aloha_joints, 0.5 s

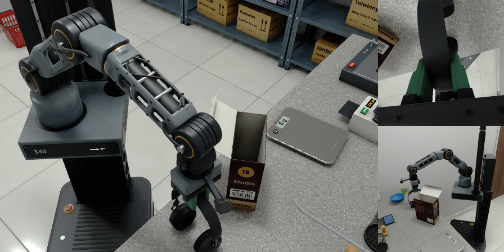R joints -44 43 67 0 70 8, 469 395 1085, 1 0 -100, 59 -81 0, 26. Torso joints 583. Camera 937 351 1759, -72 4 -70, 6 100 0
[-0.769, 0.744, 1.171, -0.005, 1.220, 0.143, 0.27, 0.583]

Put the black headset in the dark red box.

[-0.762, 0.660, 1.060, 0.010, 1.403, 0.213, 0.19, 0.583]
